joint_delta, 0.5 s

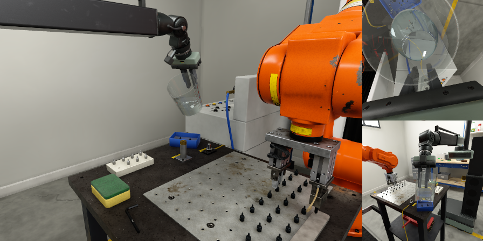R joints -90 375 13 -60 -24, 8 1026 222, -18 51 -84, -94 -34 0, 22. Torso joints 838. Camera 681 358 339, -71 64 -28, 67 74 -1

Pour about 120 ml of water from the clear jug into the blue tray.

R500499499499500478
